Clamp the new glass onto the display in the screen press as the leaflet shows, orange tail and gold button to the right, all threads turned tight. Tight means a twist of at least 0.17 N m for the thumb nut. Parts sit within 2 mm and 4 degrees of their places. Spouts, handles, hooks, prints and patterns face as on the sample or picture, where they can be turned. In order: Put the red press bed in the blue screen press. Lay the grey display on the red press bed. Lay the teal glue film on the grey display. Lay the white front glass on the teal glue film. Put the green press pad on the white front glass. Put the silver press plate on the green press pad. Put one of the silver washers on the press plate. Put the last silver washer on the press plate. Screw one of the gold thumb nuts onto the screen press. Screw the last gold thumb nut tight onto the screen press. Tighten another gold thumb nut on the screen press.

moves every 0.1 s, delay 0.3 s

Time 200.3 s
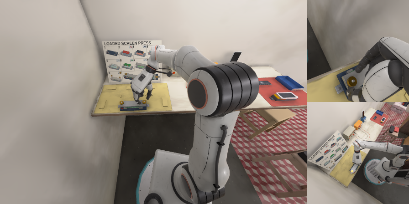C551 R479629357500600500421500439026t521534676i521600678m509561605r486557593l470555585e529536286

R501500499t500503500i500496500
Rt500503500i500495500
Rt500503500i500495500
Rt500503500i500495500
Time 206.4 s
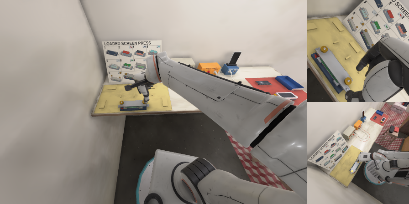C551 R480609347499600501455499589037t521526676i521607678m509562605r486557594l470555584e550530230

hold
hold
hold
hold
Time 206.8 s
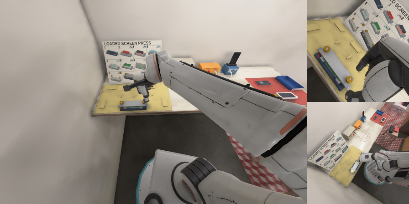C551 R480607345499600500455499589037t521526676i521607678m509562605r486557594l470555584e551531229

hold
hold
hold
hold
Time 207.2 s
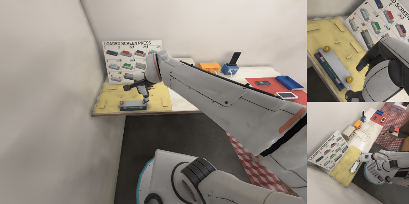C551 R480607345499600500455500589037t521526676i521607678m509562605r486557594l470555584e551531229

hold
hold
hold
hold
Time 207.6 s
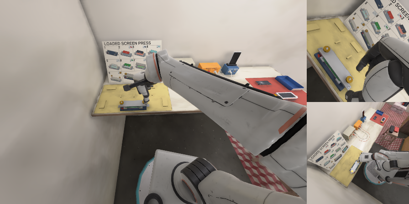C551 R480607345499600500455500589037t521526676i521607678m509562605r486557594l470555584e551531229

hold
hold
hold
hold
hold
hold
hold
hold
hold
hold
hold
hold
hold
hold
hold
hold
hold
hold
hold
hold
hold
hold
hold
hold
R501500501
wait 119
done
